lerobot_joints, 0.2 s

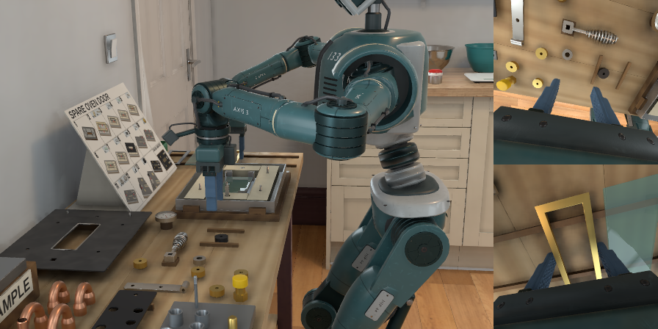R joints 90 72 -108 103 -94 72 -54, 419 -387 21, 1 0 -100, 100 -8 1, 70. L joints 77 77 -74 120 89 -94 38, 373 337 128, 0 0 -100, -8 -100 0, 53. Torso joints 393. Base. Camera 213 1561 558, 7 -96 -28, -100 -7 -2
{"right_j1.pos": 90.0, "right_j2.pos": 72.0, "right_j3.pos": -108.2, "right_j4.pos": 102.7, "right_j5.pos": -94.2, "right_j6.pos": 71.9, "right_j7.pos": -54.3, "right_grip.pos": 63, "left_j1.pos": 77.0, "left_j2.pos": 76.6, "left_j3.pos": -74.1, "left_j4.pos": 119.9, "left_j5.pos": 89.1, "left_j6.pos": -94.0, "left_j7.pos": 38.4, "left_grip.pos": 48, "t1.pos": 393.1, "forward.pos": 0.0, "left.pos": 0.0, "turn_left.pos": 0.0}

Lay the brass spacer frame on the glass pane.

{"right_j1.pos": 92.9, "right_j2.pos": 73.1, "right_j3.pos": -106.1, "right_j4.pos": 104.8, "right_j5.pos": -92.8, "right_j6.pos": 76.5, "right_j7.pos": -53.6, "right_grip.pos": 56, "left_j1.pos": 77.0, "left_j2.pos": 76.7, "left_j3.pos": -74.1, "left_j4.pos": 119.9, "left_j5.pos": 89.1, "left_j6.pos": -93.9, "left_j7.pos": 38.4, "left_grip.pos": 48, "t1.pos": 393.2, "forward.pos": -0.1, "left.pos": -0.1, "turn_left.pos": 0.0}
